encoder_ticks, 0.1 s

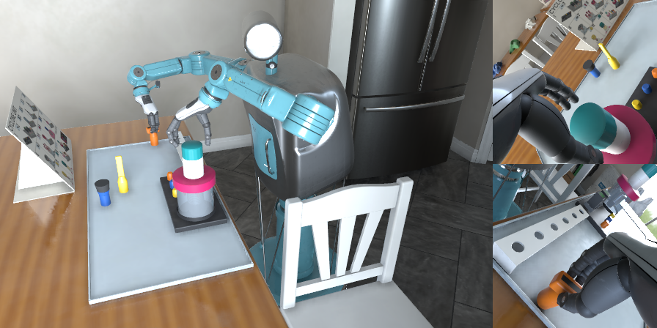R joints 93 75 -80 88 124 -84 -86, 470 -389 78, 0 0 -100, -10 99 0, 17, tips 15 29 124, 21 61 125, 4 61 125. L joints 145 55 -99 130 94 -71 54, 452 156 264, -1 0 -100, -91 41 1, 73, tips 15 -3 125, 22 -91 126, 4 -91 125. Torso joints 168. Base. Camera 728 1234 804, -33 -81 -49, -92 38 0
3102,2903,1138,3052,3455,1094,1071,17,15,29,124,21,61,125,4,61,125,3703,2674,917,3529,3117,1241,2665,73,15,-3,125,22,-91,126,4,-91,125,168,0,0,2048

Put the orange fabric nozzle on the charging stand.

3102,2903,1139,3053,3454,1094,1072,1,20,69,103,19,35,112,5,47,118,3709,2733,929,3505,3145,1211,2591,75,15,-1,125,21,-91,126,4,-91,125,168,0,0,2048
